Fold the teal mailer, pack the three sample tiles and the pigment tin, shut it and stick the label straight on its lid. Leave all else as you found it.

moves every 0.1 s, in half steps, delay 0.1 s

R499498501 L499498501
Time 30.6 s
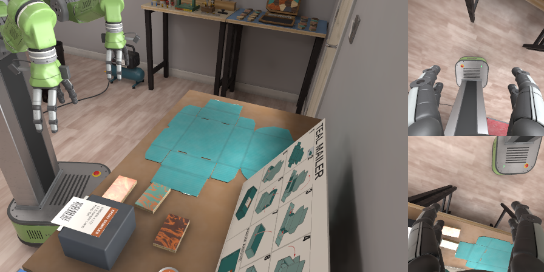C535 R410605419500600500498500600126t518426647i518574647m482574647r482426647e359570471 L425614519500600500502500400126t518574647i518426647m482426647r482574647e367571565

R499492501 L499494501
R497478503e500482500 L497480503e500482500
R497462503e500466500 L497464503e500466500
R497452503e500458500 L497452503e500456500
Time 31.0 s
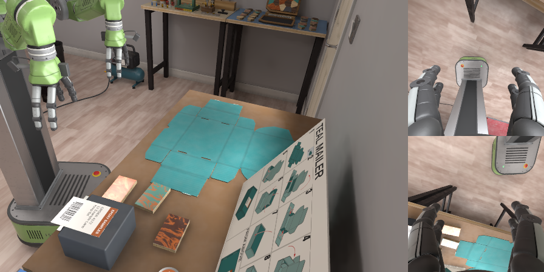C535 R410602419500600500498500600126t518426647i518574647m482574647r482426647e360569471 L425611519500600500502500400126t518574647i518426647m482426647r482574647e367570565

R497452503e500456500 L497452503e500454500
R499460501e500460500 L499460501e500458500
R499474501e500472500 L499474501e500470500
hold
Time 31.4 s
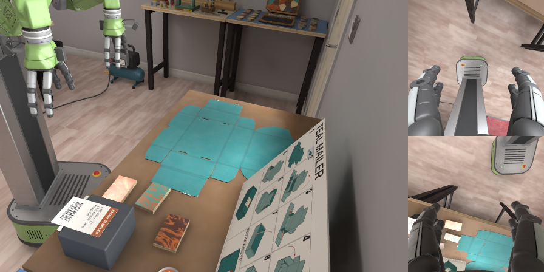C535 R410593419500600500498500600126t518426647i518574647m482574647r482426647e360559471 L425602519500600500502500400126t518574647i518426647m482426647r482574647e367560565

hold
hold
hold
hold
B504499497
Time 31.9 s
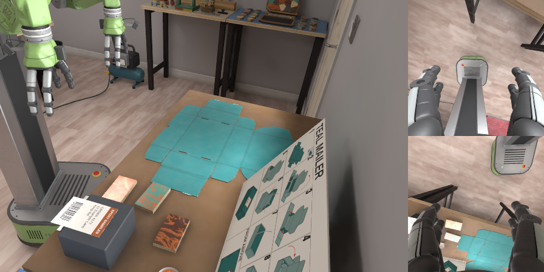C535 R410593419500600500498500600126t518426647i518574647m482574647r482426647e360558471 L426602519500600500502500400126t518574647i518426647m482426647r482574647e367559565

B511496492
B521493487
B529490481
B537488476
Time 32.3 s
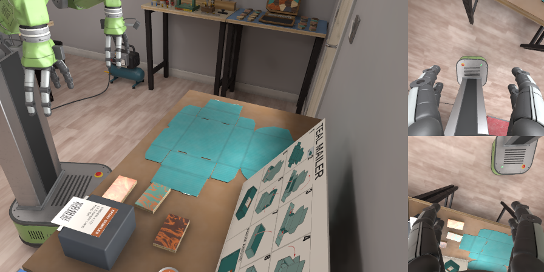C535 R410592416501600500500500600126t518426647i518574647m482574647r482426647e363558469 L428601516500600500500500400126t518574647i518426647m482426647r482574647e372559563

B544485471
B549483468
B552481465
B555480463
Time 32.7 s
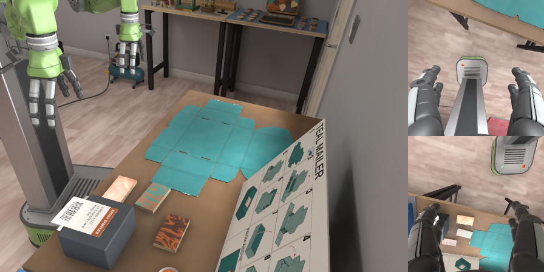C535 R420592404500600500509500600126t518426647i518574647m482574647r482426647e376558460 L446602502500600500492500400126t518574647i518426647m482426647r482574647e392559553

B557480462
B557480462
B555480463
B552482465
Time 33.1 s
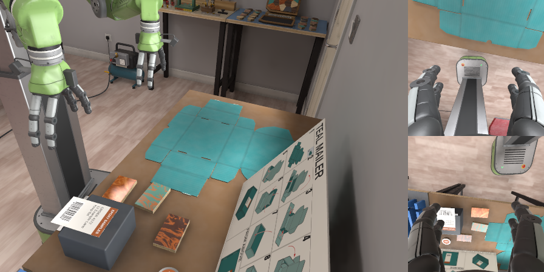C535 R430593385500600500520500598126t518426647i518574647m482574647r482426647e392558447 L466602480500600500481500402126t518574647i518426647m482426647r482574647e419559537

B548484468
B542486472
B535488477
B528490481
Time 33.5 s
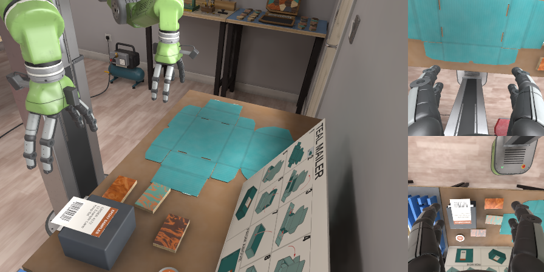C535 R436593369500600500529500596126t518426647i518574647m482574647r482426647e404558434 L482602459500600500471500404126t518574647i518426647m482426647r482574647e440559521

B519493487
B510497493
hold
hold
